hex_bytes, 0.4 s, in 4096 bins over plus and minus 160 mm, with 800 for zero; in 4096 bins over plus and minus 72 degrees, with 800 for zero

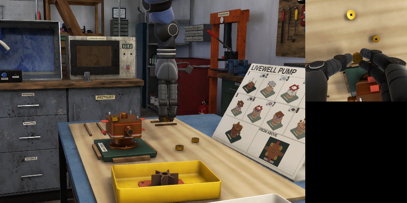R 44 221 1109, 1 100 0, 8 0 -100, 14, tips 0 -19 176, 15 18 177, -15 17 178. Base. Camera 331, 0 16 99, 100 -1 0

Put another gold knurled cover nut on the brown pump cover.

57B84A5EE7FF8002ABFFF800800800800800800800800800800800800
